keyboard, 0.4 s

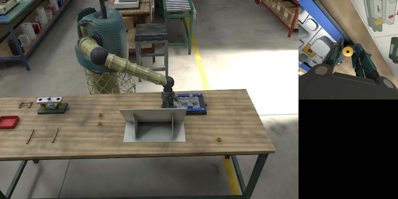R 75 1212 1345, 0 100 -1, -84 0 -54, 34. Base. Camera 1276, -3 64 77, 100 5 0

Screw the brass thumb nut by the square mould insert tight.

> q38 x13
